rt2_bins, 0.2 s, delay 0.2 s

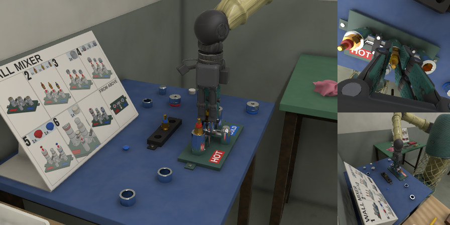R 762 97 944, 0 0 -100, 27 -96 0, 16. Camera 335 876 1390, 52 -73 -45, -82 -58 -1

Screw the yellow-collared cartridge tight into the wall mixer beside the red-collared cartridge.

0 128 128 128 127 128 65 255
